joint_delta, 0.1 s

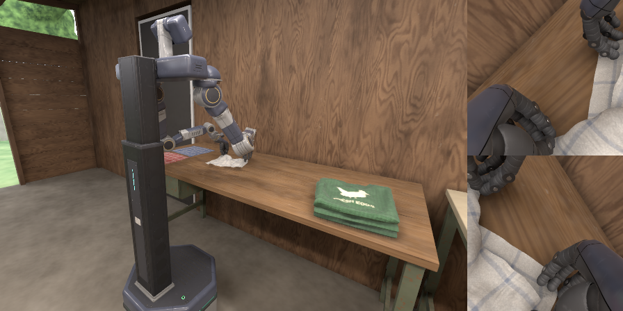R joints 21 40 -53 63 42 -53 -19, 595 -70 815, 2 1 -100, 77 64 2, 30, tips 15 25 124, 21 69 125, 4 70 125, -13 66 122, -27 68 110. L joints 2 19 -21 83 -1 -62 13, 557 91 831, 5 -1 -100, -99 14 -5, 0, tips 16 -48 121, 21 -57 124, 4 -56 125, -13 -53 122, -27 -55 109. Torso joints 625. Base. Camera -634 -905 1243, 77 58 -26, 61 -79 2

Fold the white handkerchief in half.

R502495499499500505496496t500503499i500499500m500499500r500498500l500498499 L500501500499500500500500t501495498i500504499m500501500r500499500l500499500 B500500500
